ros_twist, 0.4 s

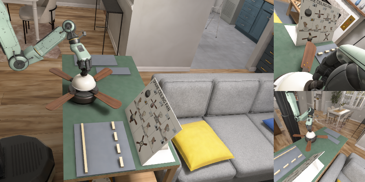R 500 -76 216, 0 0 -100, 35 -94 0, 18, tips 21 38 148, 31 75 150, 8 75 149, -13 52 68. Base. Camera 172 -1248 1014, 43 68 -60, 89 -42 16

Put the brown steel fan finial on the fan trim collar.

twist: {linear: {x: 0.001, y: -0.001, z: 0.001}, angular: {x: 0.00, y: -0.02, z: 0.29}}
gripper: {position: 0.021}
thumb: {thumb_x: 0.001, thumb_y: -0.017, thumb_z: 0.003}
index: {index_x: 0.002, index_y: 0.010, index_z: 0.001}
middle: {middle_x: 0.000, middle_y: 0.011, middle_z: 0.001}
ring: {ring_x: 0.000, ring_y: 0.000, ring_z: 0.000}
cmd_vel: {linear: {x: 0.000, y: 0.000}, angular: {z: 0.000}}
